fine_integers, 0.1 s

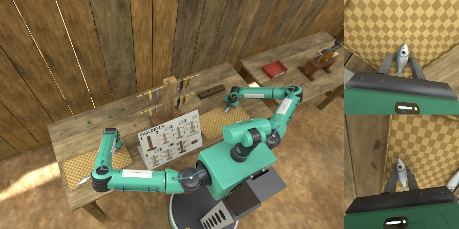R 506 -417 18, 0 0 -100, -92 -39 0, 26. L 564 482 16, 0 0 -100, 82 57 -1, 45. Base. Camera -146 547 1481, 45 -31 -84, -46 -88 8
50649,-41691,1784,-26190,17338,76,2557,56447,48227,1648,-14554,-27822,100,4518,0,0,0

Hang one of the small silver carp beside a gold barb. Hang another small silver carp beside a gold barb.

50645,-41687,1798,-26190,17339,76,2325,56447,48233,1655,-14562,-27836,92,2318,3,10,3
